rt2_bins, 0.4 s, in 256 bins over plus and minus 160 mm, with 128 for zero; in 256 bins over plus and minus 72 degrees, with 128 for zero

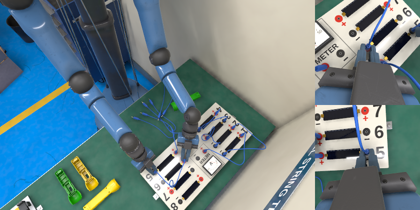R 684 47 57, 49 27 -83, 49 -87 0, 11. L 677 209 54, 60 -31 -73, -47 -88 -1, 12. Base. Camera 809 32 1011, -41 14 -90, 32 95 -1

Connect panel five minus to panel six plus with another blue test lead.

0 127 128 125 128 128 128 255 127 127 125 129 129 128 254 128 128 128
